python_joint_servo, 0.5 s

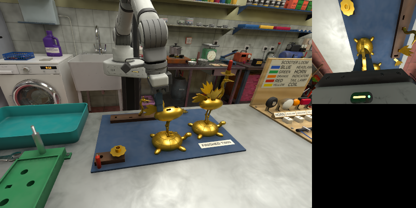R joints -25 56 65 9 58 -87, 679 316 175, -3 13 -99, -95 -30 -1, 11. Torso joints 586. Camera 1118 340 408, -89 -7 -45, -11 99 5
arm.servo_j([-0.428, 0.969, 1.134, 0.160, 1.017, -1.527])
arm.gripper.move(0.011)
torso.move(0.586)

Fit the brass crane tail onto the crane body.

arm.servo_j([-0.491, 0.968, 1.110, -0.024, 1.053, -1.371])
arm.gripper.move(0.000)
